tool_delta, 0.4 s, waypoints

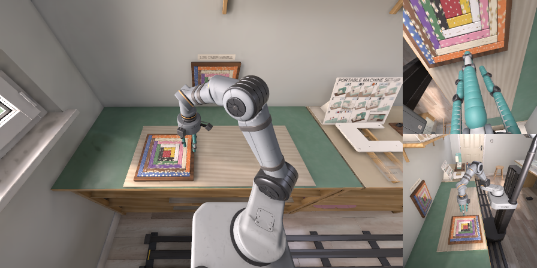R -53 615 433, -1 100 -1, -50 1 86, 53. Base. Head 0 50. Camera 1519, 0 77 64, 100 0 0

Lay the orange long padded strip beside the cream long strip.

R431451468500500500507 B500500500
